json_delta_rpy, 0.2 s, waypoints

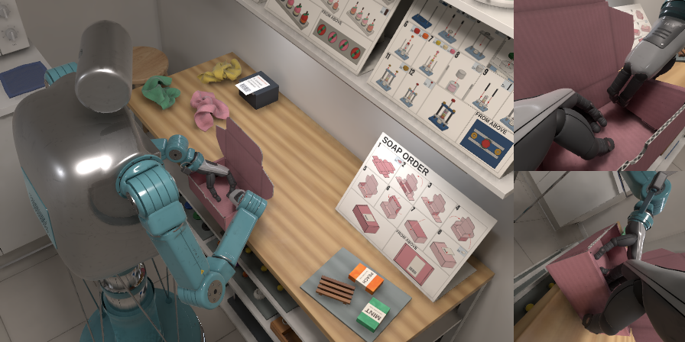R 402 -107 831, 41 4 -91, 1 100 5, 41, tips 15 21 124, 21 75 125, 4 79 125. L 379 -7 822, -7 -47 -88, -97 24 -6, 21, tips 15 -29 124, 21 -65 125, 4 -65 125. Base. Camera -255 -1020 2170, 42 56 -72, 81 -58 2

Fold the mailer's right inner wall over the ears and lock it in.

{"right": {"position": {"x": 1.9, "y": -2.9, "z": -3.0}, "rotation": {"roll": -2.1, "pitch": 0.1, "yaw": -1.0}, "grip": 0.36, "thumb": {"thumb_x": 1.0, "thumb_y": 4.0, "thumb_z": -1.0}, "index": {"index_x": 0.0, "index_y": -4.0, "index_z": 0.0}, "middle": {"middle_x": 0.0, "middle_y": -3.0, "middle_z": 0.0}}, "left": {"position": {"x": -1.5, "y": 1.2, "z": -11.5}, "rotation": {"roll": 0.6, "pitch": 1.2, "yaw": -0.3}, "grip": 0.31, "thumb": {"thumb_x": 0.1, "thumb_y": 0.2, "thumb_z": 0.0}, "index": {"index_x": -0.8, "index_y": -0.7, "index_z": 0.0}, "middle": {"middle_x": -2.0, "middle_y": -16.8, "middle_z": 5.6}}, "base": {"forward": 0.1, "left": -0.1, "turn_left": 0.0}}
